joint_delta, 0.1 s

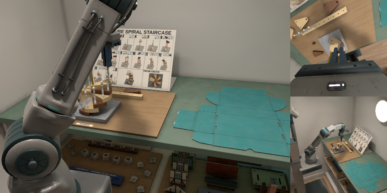R joints 55 35 79 98 -34 77 -127, 529 0 212, 0 1 -100, -38 -92 -1, 6. Torso joints 471. Camera -319 -363 511, 87 22 -44, 23 -97 -3

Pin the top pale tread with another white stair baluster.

R499502497505497494502499
